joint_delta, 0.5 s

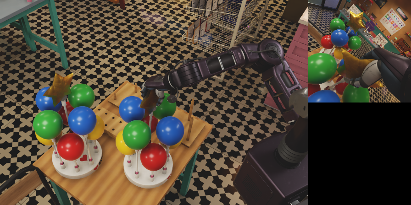R joints 119 1 -94 93 79 -64 68, 455 195 446, 9 7 -99, 83 54 12, 37, tips 13 12 105, 17 61 105, 3 61 105, -10 59 102, -23 57 92. Torso joints 696. Base. Camera -170 526 1204, 59 -32 -74, -44 -90 4

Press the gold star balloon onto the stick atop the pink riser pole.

R497497478508492516514485t501518497i500492498m500495499r500499500l500499500 B500500500
